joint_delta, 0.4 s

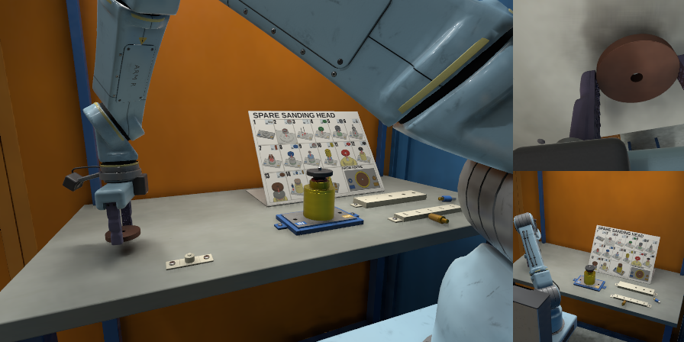R joints -51 46 -20 91 5 54 105, 502 352 40, 1 0 -100, -99 11 -1, 56. Torso joints 520. Camera -29 265 229, 93 -31 -18, -32 -95 -1

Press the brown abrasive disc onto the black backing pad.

R547413494618496460431491
